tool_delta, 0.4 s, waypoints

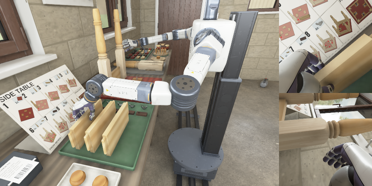R -159 285 1355, -88 47 -1, -27 -52 -81, 60, tips 15 9 124, 21 84 126, 4 84 126, -13 85 121, -27 87 109. L -263 435 572, 0 100 1, 95 0 -32, 15, tips 16 -32 124, 20 -63 125, 4 -62 125, -13 -60 122, -28 -61 109. Base. Camera 1284, -2 47 88, 100 3 0

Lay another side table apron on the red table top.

R500500500t500500500i500500500m500500500l500500500 L500501461500500500485t502483494i500511497m500505499r500503499l501502500 B500500500
